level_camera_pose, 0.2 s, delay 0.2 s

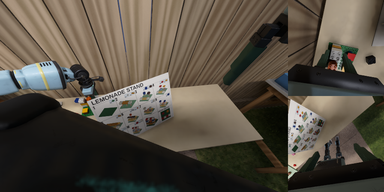R 223 125 122, 0 100 0, 94 0 -34, 110. L -333 526 401, 0 100 0, 23 0 -97, 43. Base. Head 20 52. Camera 1377, 0 79 62, 100 0 0
R556531281500600500594500466110 L417631350500600500523500403043 B500500500 E500500

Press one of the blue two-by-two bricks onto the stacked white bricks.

L416630350500600500522500402050
